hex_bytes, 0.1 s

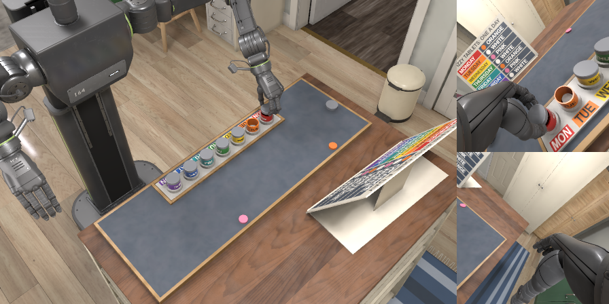R -411 795 532, 0 100 0, 67 0 -74, 81, tips 13 -10 103, 18 89 104, 3 90 105, -11 90 102, -24 88 86. L 88 1025 996, 0 100 0, -58 0 82, 34, tips 13 -15 104, 20 -61 106, 5 -61 105, -9 -36 47, -18 -35 42. Camera 1106, -2 78 63, 100 3 0

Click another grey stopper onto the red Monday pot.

8008008008008008000008008008008008008008008008008008008008008008008057FF81F800800800C5E800800800800800800800800800800800800800800800
